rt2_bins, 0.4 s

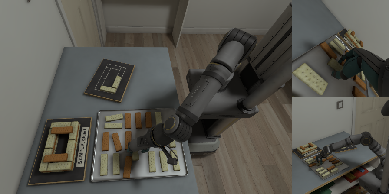R 486 368 29, 3 0 -100, 100 0 3, 19, tips 13 17 105, 13 61 106, 5 36 62. Base. Camera 498 519 631, -8 -55 -83, -100 6 6

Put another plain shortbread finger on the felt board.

0 128 128 123 128 128 128 196 128 128 128 128 128 128 128 128 128 128 128 128
